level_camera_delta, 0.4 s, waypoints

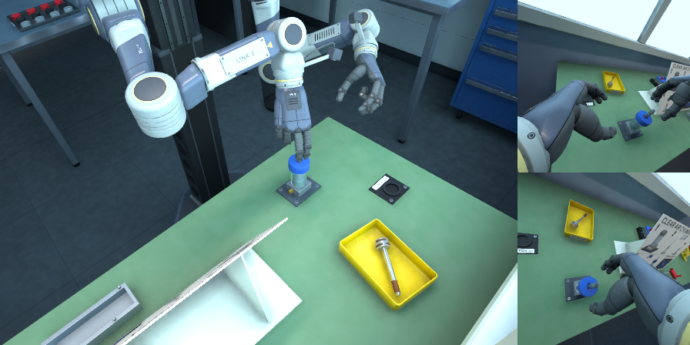R 54 567 625, 0 99 17, 8 17 -98, 73, tips 15 3 124, 24 91 125, 6 90 125, -10 40 66, -22 39 59. L 201 564 754, -62 57 -54, -66 0 75, 58, tips 15 -10 124, 24 -83 125, 7 -83 125, -10 -40 66, -21 -39 60. Base. Camera 751, -5 73 68, 100 7 0

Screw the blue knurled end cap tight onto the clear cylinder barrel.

R455469483501457500499t500500500i500500500m500500500r500500500l500500500 L500500500500500500499t500500500i500500500m500501501l500500500 B500500500
